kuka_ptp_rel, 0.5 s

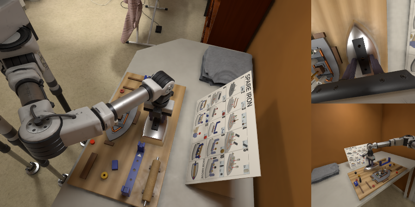R joints 47 98 -93 106 -83 84 -34, 728 48 75, 0 0 -100, 100 4 0, 40. Torso joints 598. Base. Camera 786 -374 752, -10 59 -80, 96 27 7

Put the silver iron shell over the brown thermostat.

GRIP(16.7)
